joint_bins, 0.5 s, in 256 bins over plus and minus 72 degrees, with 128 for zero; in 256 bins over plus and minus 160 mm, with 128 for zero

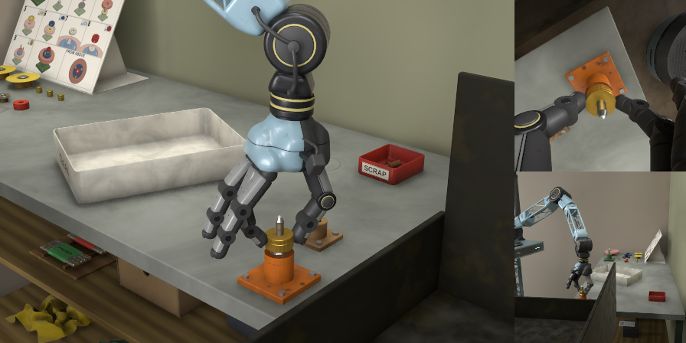R joints -12 57 -37 87 38 55 154, 778 -151 86, -8 1 -100, -98 20 9, 34, tips 0 -29 176, 30 98 175, 0 28 178, -30 95 176. Torso joints 594. Camera 278 -994 603, 44 80 -40, 87 -49 -1

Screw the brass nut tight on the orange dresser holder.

129 127 131 128 124 127 115 65 128 117 131 128 128 128 128 143 132 128 128 128 128
